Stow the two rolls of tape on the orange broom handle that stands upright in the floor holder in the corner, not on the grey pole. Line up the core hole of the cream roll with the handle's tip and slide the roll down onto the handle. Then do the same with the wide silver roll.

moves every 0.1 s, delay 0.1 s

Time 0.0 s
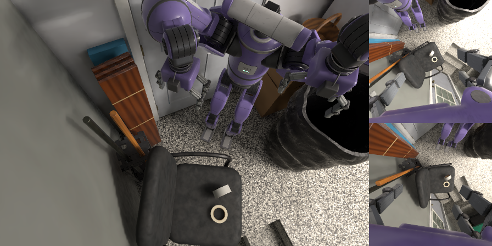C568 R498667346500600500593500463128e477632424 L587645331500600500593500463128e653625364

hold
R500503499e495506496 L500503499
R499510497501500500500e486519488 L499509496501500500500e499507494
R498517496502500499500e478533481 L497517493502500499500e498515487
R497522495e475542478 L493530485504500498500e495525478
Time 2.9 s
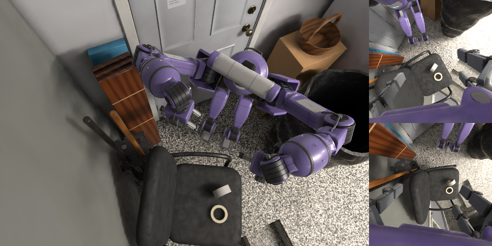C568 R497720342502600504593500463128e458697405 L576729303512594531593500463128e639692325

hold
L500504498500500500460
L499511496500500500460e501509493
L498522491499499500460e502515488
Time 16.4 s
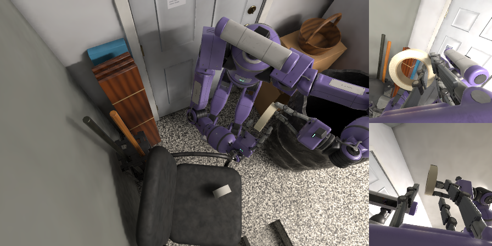C568 R572708330508401514576497435061e518798384 L582679338425504566552441562014e692694349

R501479503
R501480503500501500500
R500485502
R499491501500500500460
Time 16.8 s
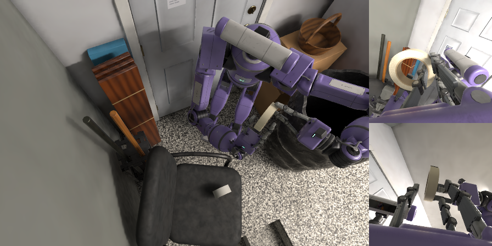C568 R573700331508401514575496434061e519796382 L582679338425504566552441562014e692694349

R500496500500500500460
R500498500500500500460
hold
R500500500
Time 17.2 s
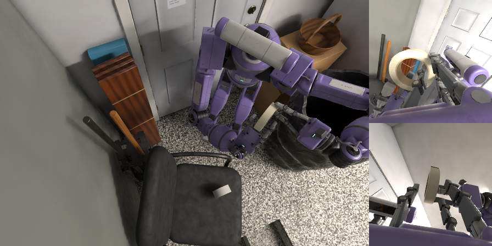C568 R572698331508401514575496434060e519796381 L582679338425504566552441562014e692694349

R500500500500500500460
R500500500500500500461
hold
hold
hold
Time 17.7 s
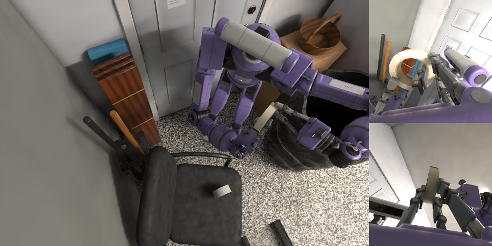C568 R572698331508401514575497434024e519796381 L582679338425504566552441562014e692694349

hold
hold
L500500500500500500528
hold
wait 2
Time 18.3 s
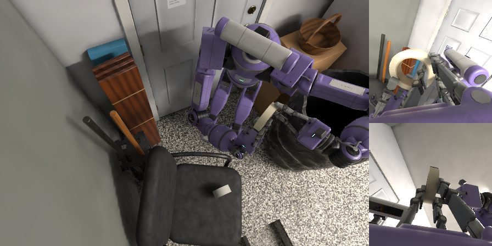C568 R572698331508401514575497434024e519796381 L582679338425504566552441562014e692694349

hold
hold
hold
hold
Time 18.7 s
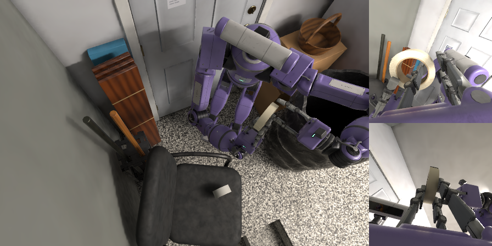C568 R572698331508401514575496434024e519796381 L582679338425504566552441562043e692694349

L502500499
L507499494
L514500487500499500540
L521507478499499498540
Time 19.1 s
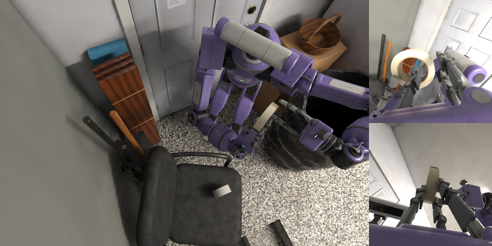C568 R572698331508401514575496434024e519796381 L584678336425504566552441562042e693694350

L523517472498498495540
R496500501499499498500e499498499 L515532473496497491540
R490499503498499495500e500498498 L505546477495497488537
R479497505496498492500e503499499 L497554481494497487500
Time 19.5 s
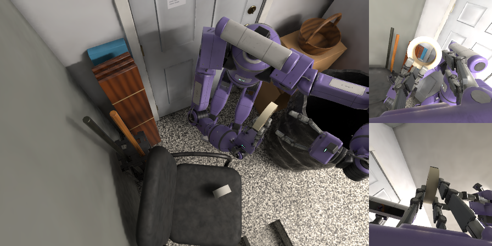C568 R571698332505401515576494435024e519796381 L592688325423514562543439567080e693695350

R469496507494497490500e504501500 L494556482494496487500
R462496509493496488500e503500500 L494556484494496487500
R457496511493495486500e503501501 L494557485494496487500
R454496511493495485500e503501500 L493557486493496488500
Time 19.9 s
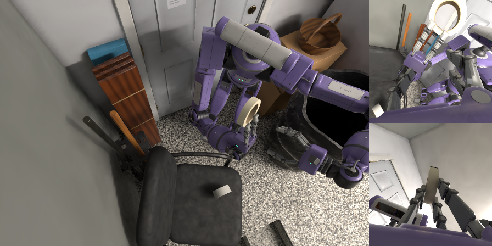C568 R557697335489403523576477440024e520796381 L590713318424533557528438573090e692698347

R453497510493495486500e502500500 L493557487493496488500
R453498509493495486500e502500499 L493557487493496488500
R453498509493495486500e503499498 L492557487493496488500
R453499508493495486500e504499497 L492557488493496488500
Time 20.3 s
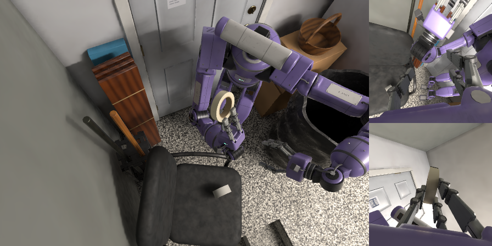C568 R537696339467411531573455449024e520796381 L587738312429551548513442580090e690702343

R454498507493495486500e504497496 L493556488493496488500
R454499507493495485500e504497495 L493557489493496488500
R454499506493494485500 L492557489493496488500
R454499505493494486500 L492557489493495488500
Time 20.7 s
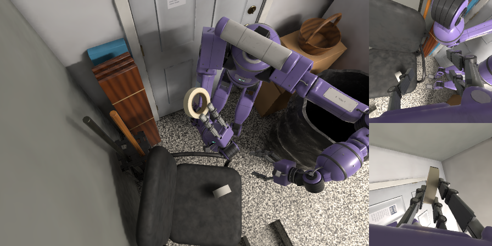C568 R516695342447424537565435460024e521795379 L583763307437567539499449586090e687708337

R454499505493495486500 L492556489493495489500
R454499504494495486500e502493493 L492556490493496489500
R454499504494494486500e501492491 L492557490493496489500
R453499503494494486500e501491490 L491557490492496489500
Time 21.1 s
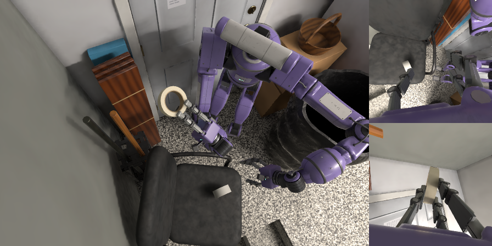C568 R496695343429441539552419472024e523792376 L580788302448580529486458590090e681716330

R454500502494495486500e501490488 L492557491492496489500
R454499502494495486500 L492555490492495490500
R454500502494494486500 L492557491493495490500
R453499501494494486500 L491557492493496490500
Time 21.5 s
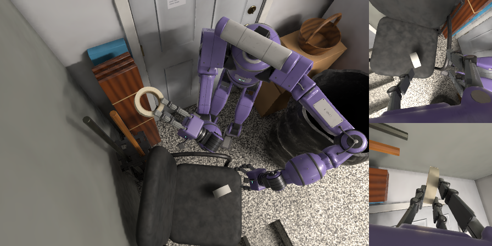C568 R476695344416461538535408483024e524788371 L576813298460590517475471592090e673726323

R453499500494495486500e495482484 L491557491493496490500e471524487
R453500500494495486500e492481484 L491557491493496491500
R453502499494495486500e492480485 L491556491493496491500
R457504499495495487500e493482487 L492557493493496491500
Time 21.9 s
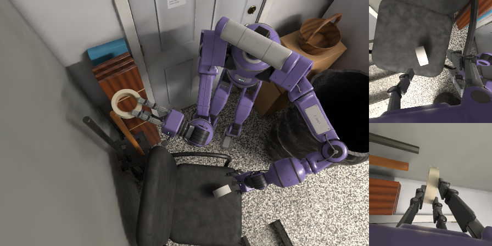C568 R455696344407484534515401494024e522780364 L572838294472596507467484593090e660737318

R463505499496495489500e492485490 L492556492493496492500
R473506499497497493500e494491494 L492556493494497493500
R484504499498498496500e496495497 L492551494495497495500
R493502499 L495538496496498497500
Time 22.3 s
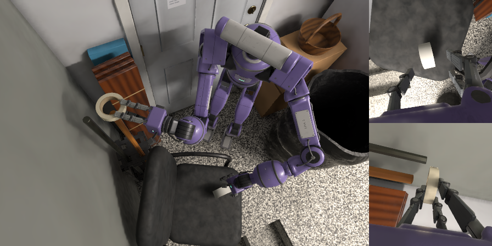C568 R441698344405500530501400500024e519774360 L568863291483599497461496592090e645752316

L498524497497499498500
L500511498
hold
L500500500
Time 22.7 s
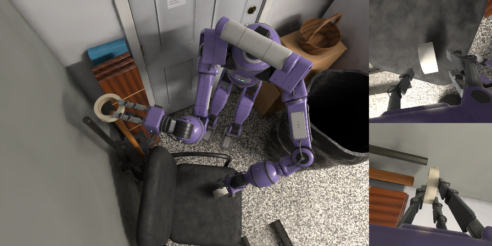C568 R440698343404500529500400500024e518773359 L567872290486599494460500592090e639759317

hold
R500500500 L500501500
R500504501501499500500 L500503499
R500510502501497500500 L499507499
R499518503500495501500 L499514499
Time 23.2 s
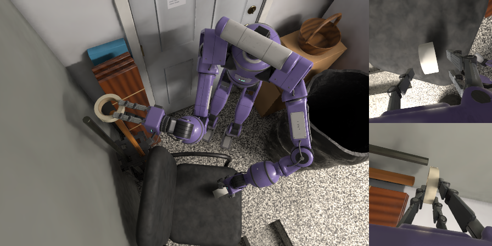C568 R440700344404500528499400500024e519774360 L567873290486599494460500592090e638760317

R499526504500493501500 L499519498500499499500
R499532505500492500500 L498522497
R500536505500491500500 L497520497500500500500
R501542505500490500500 L498515497
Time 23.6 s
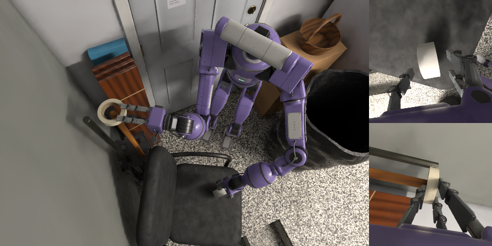C568 R440712345401500517500400500024e523784368 L566881289487599494459500591090e634765319

R501549506500488500500 L499509498500500500460
R500553507500487500500e515539552 L500504500500500500460
R500554507500487500500 L501501500499500500460
R500554506500488500500
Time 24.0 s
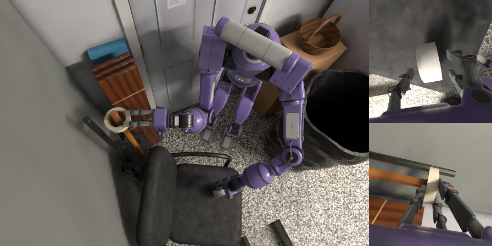C568 R440733348400500498500400500024e529800386 L566885289487599495459499591090e631768321

R500554505500488500500 L500500500500500500460
R499555505500489500500 L500500500500500500460
R498555506500489500500 L500500500500500500460
R498555505501489500500 L500500500500500500490
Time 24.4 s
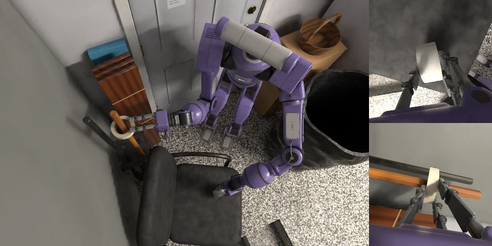C568 R440757350402500480500400500024e535812412 L566885289486599494460500591050e631768321

R499554505501489500500 L500500500500500500490
R499554505500490499500 L500500500500500500460
R498555505500490499500e508500545 L500500500500500500460
R498555505500490500500e508498538 L500500500500500500490
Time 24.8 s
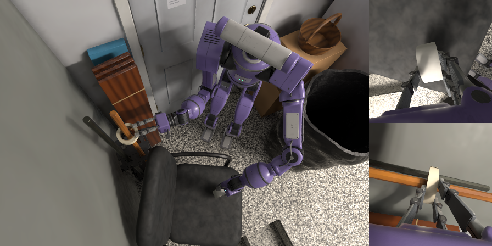C568 R439781352406500465500400500024e538815437 L566885289487599494459500591049e631768321

R498555504500491500500e507497532 L500500500500500500490
R499555504501492499500e506497524 L500500500500500500490
R499554503501492498500e506497517
R498555504502492497500e506498511
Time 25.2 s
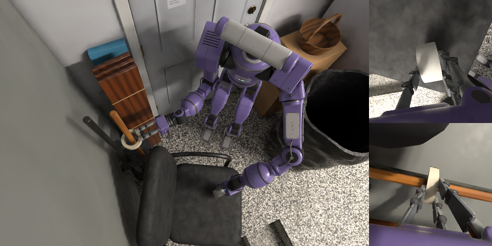C568 R439805354412501453500400499024e541814451 L566885289487599494459500591049e631768321

R498555503502492497500e506499505
R498555503502493496500e504500500
R499556503502494496500e492500506
R499556502502494496500
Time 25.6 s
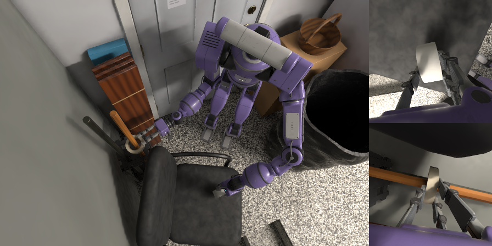C568 R438829355418506443495400496024e544813453 L566885289487599494459500591049e631768320

R498556502503494496500
R498556503503494496500
R499554502502495496500
R499548502502496497500
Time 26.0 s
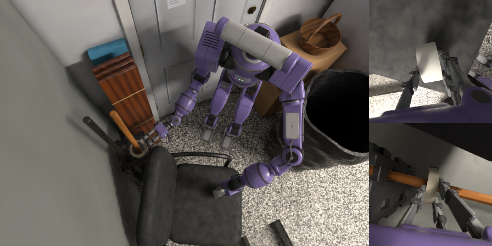C568 R437854356424512437491401492024e527813461 L566885289487599494459500591049e631768320

R499541501502497497500
R499532501502498497500
R499522500502498498500
R500514501
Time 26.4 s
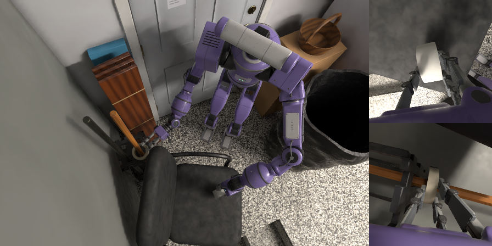C568 R437870357427517434488401489024e514811459 L566885289487599494459500591049e631768320

R500508500
hold
R500501500
hold
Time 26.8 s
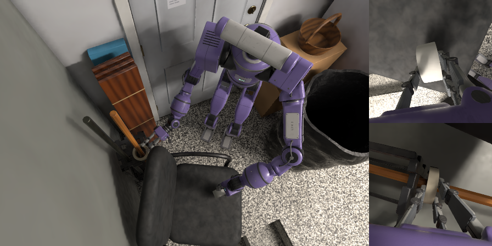C568 R436873357428518433487402488024e512811458 L566885289487599494459500591049e631768320

hold
R500499500500499500512
hold
hold
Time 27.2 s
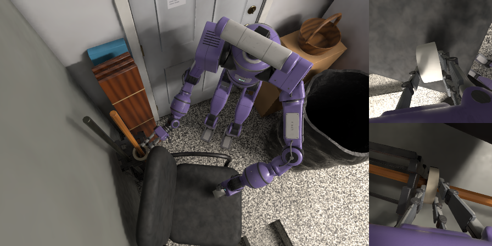C568 R436873357428518433487402488024e512811458 L566885289487599494459500591049e631768320

hold
hold
hold
L500499500
R504499503 L498492500501500501500
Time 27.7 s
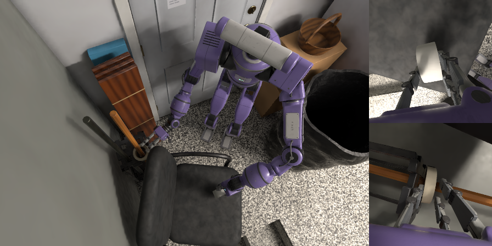C568 R437873357428518433487402488036e511811458 L566885289487599494459500591049e631768321

R508498507 L496482501502499502500
R515497514 L492468501503499504500
R520494517 L488457504506499505500
R525489517498500500500 L483451504508498507500
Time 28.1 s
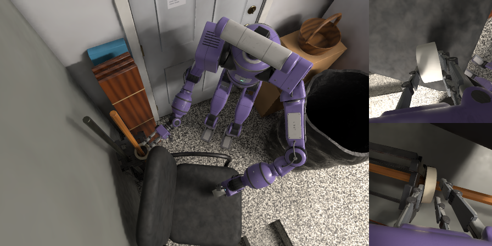C568 R440872360428518433487402487036e514811462 L564878289484599497459496591049e635764319

R529482513495500500540 L478450504509497508500
R534478505490500499540 L475452504510498510500
R538474497486499499540 L472452503511498511500
R541473490484498500540 L470454502513498511500
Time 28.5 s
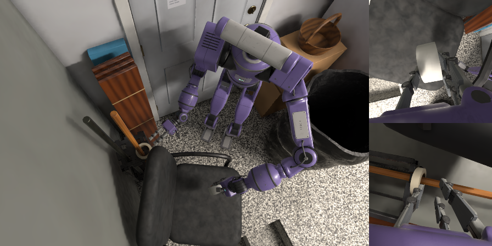C568 R452865366428514432486401495036e524809472 L555856291472596508457480588049e640756316

R542473486483498500540 L469455501513498512500
R541472483483496500531 L468455501513497513500
R540470482483494501500e496500498 L467456502513497513500
R537468481484493502500e493501497 L466456502513497513500
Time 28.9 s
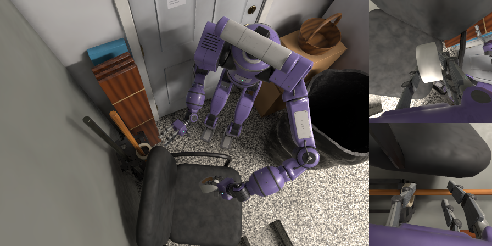C568 R470853361431498428485403518076e528808474 L542837291455586525460456580049e639754315

R534466479486492502500 L466457503512497513500
R531463478487491503500 L467457504512496512500
R530461478488490503500 L467456505512495512500
R527461477490488503500 L467457507512494512500
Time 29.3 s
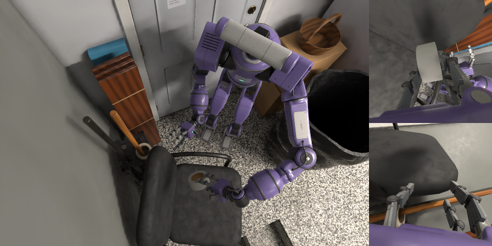C568 R486839352439480423484408537086e526809473 L527818292438570537467435568049e634755314

R525461476491488504500 L468458510511494512500e494501500
R523460474492488504500 L469460513510493510500
R522461472493487504500 L473464513508493508500
R518466470495487503500 L482475512506495506500
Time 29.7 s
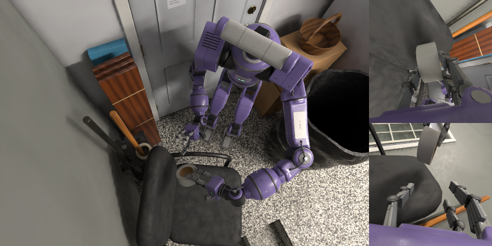C568 R497821342454466418481413546086e520809470 L513800296425552540473420554049e631755314

R516471470496487502500 L489485508504496504500
R511480475498490502500 L495493503
R506489483499494501500
R503496492
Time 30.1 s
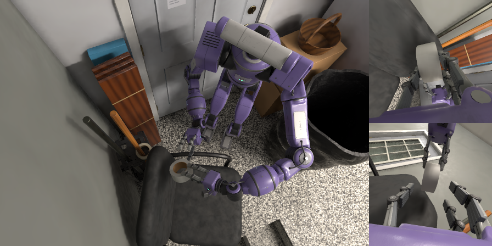C568 R504809329470460413475415547086e512810463 L507792300419546538474416547049e632755314

L501499501500500501500
R500500500
hold
hold
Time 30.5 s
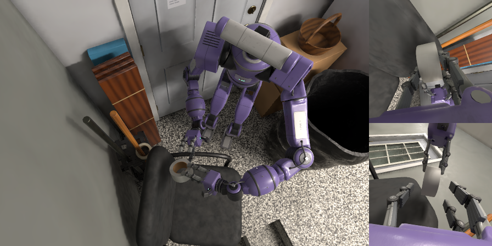C568 R505808327472460413475416547086e511810462 L507792300419545538475415547049e632755314

R499499497
R498497494 L500500500
R495494488
R493492483
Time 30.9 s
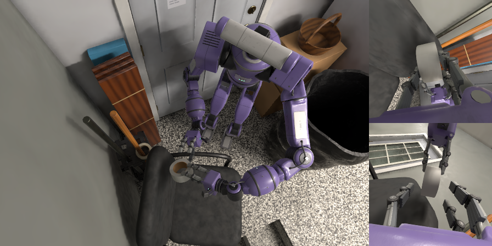C568 R504807326472460413475416547086e511810461 L507792300419545538475415547049e632755314

R493492481
R493493482
R495494487
R497496493500500501500 L500499500
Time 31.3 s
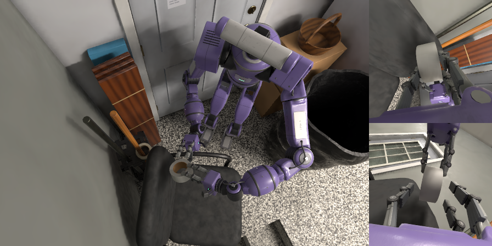C568 R501804318472460413475416547086e510811454 L507792300419545538475415547049e632755314

R499499497
hold
hold
R500500500500500500460
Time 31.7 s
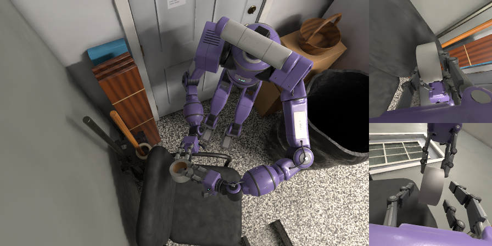C568 R501803316472459413475415547086e509811452 L507792300419545538475415547049e632755314

R500500500500500500460
R500500500500500500460
hold
R500499501500500500460
R500499501500500500460
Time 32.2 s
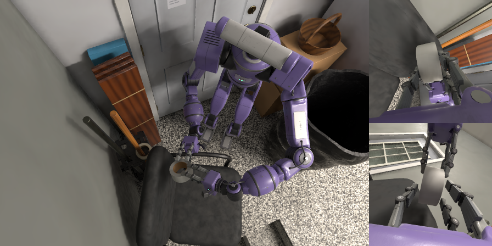C568 R501803316472459413475415547058e509811452 L507792300419545538475415547049e632755314

R500500500500500500460
R500500500500500500490
R500500500500500500490
R500500500500500500490
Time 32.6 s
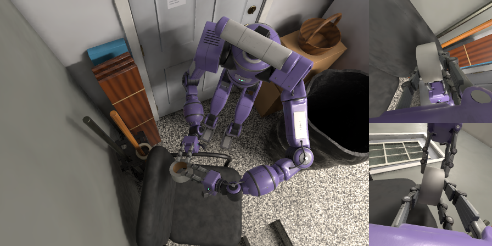C568 R501803316473459413475415547049e509811452 L507792300419545538475415547049e632755314

L500500500500500500523
hold
hold
hold
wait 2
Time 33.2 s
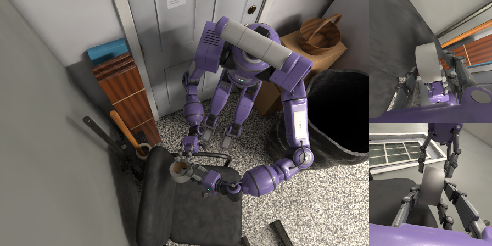C568 R501803316473460413475415547049e510811452 L507792300419545538475415547073e632755314

L501500500
L505497498
L511494495
L520489490
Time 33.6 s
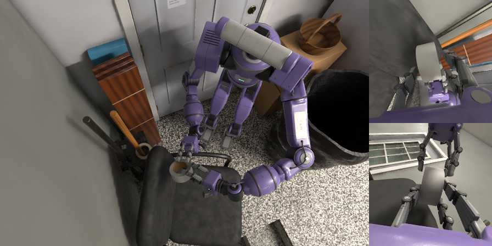C568 R501803316472460413475415547049e510811452 L509791299419545538475415547072e633755314

R500498500 L528486486
R497493498499502499500 L535484483
R493487496498505498500 L537486483500500500500
R487476492496510496500 L537491484
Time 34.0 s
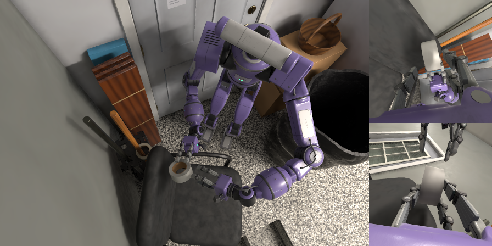C568 R499801316470460413475416548049e510812452 L522785293419545538475416547072e641752315

R480465489495513495500 L534495486500499500500
R477457488495515494500 L525498489
R475454489495515494500 L515500493
R475453491496516495500 L506501497
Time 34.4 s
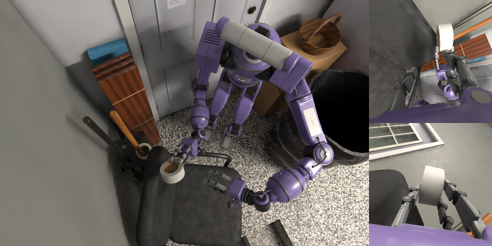C568 R491786311451458424479421557049e525815444 L534783288419545537474416547072e651749317

R475452493497516495500
R475452494499516495500e546491452
R476452496500516496500e533488451
R476451499501517496500e518487453
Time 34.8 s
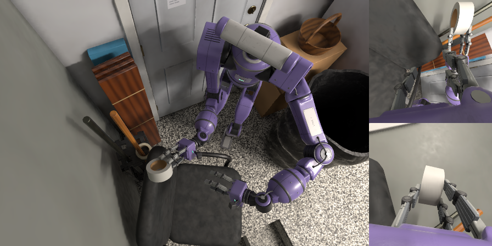C568 R480766308431461439487423563049e546813425 L535783287419545537474415547072e651749317

R476451501502517496500e503487455 L500499500
R477451502503516496500e490488457
R478452504504516496500e478489458
R478452506506516497500e469488459
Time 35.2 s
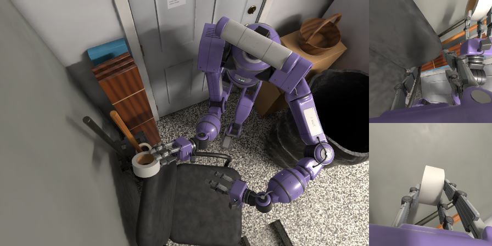C568 R469746308416468456498421562049e550807406 L535783287419545537474415547072e651749317

R479453508507516497500e464485460
R480455511508515497500e475480460
R481457513509515497500e488476460
R482460516510514496500
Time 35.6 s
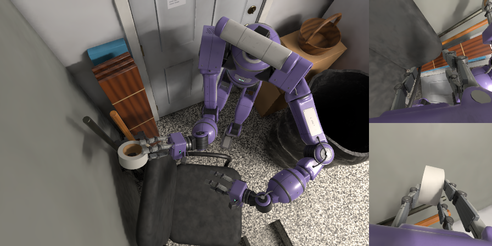C568 R460726312406478475506414551049e538800387 L535783287419545537474415547072e651749317

R482462518510514496500
R483464520510514496500
R484466522511513496500
R485469524512512496500
